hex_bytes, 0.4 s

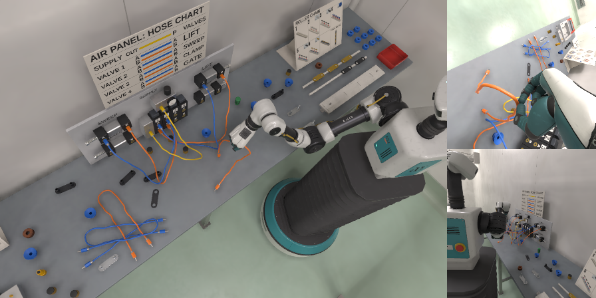R 187 1146 578, -14 94 30, -57 18 -81, 0, tips 17 37 107, 19 51 108, 7 45 63, -10 43 56, -22 42 51. Base. Camera 2301, 10 90 43, 99 -11 0

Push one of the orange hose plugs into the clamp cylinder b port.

957613A0985D779752FEE8007F480D80180D80D800800800800800800800800800800800800
